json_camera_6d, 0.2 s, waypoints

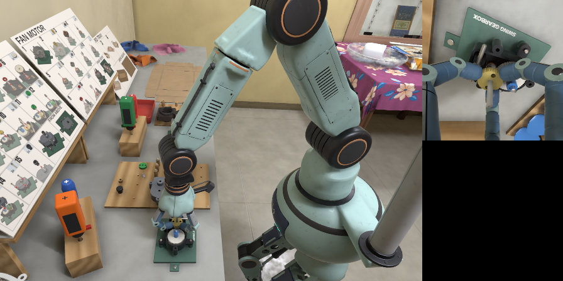R -92 231 718, -7 80 60, -8 59 -80, 24, tips 0 -22 132, 16 8 132, -18 10 132. Base. Camera 671, 8 -80 -60
{"arm": {"position": [-0.092, 0.231, 0.718], "rotation": [0.994, 0.106, -0.019, -0.078, 0.593, -0.801], "gripper": 0.024, "thumb": [0.000, -0.022, 0.132], "index": [0.016, 0.008, 0.132], "middle": [-0.018, 0.010, 0.132]}, "base": [0.000, 0.000, 0.000]}

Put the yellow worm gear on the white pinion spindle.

{"arm": {"position": [-0.092, 0.230, 0.717], "rotation": [0.993, 0.115, -0.031, -0.094, 0.592, -0.801], "gripper": 0.032, "thumb": [0.000, -0.025, 0.133], "index": [0.019, 0.009, 0.132], "middle": [-0.022, 0.012, 0.131]}, "base": [0.001, 0.000, 0.000]}
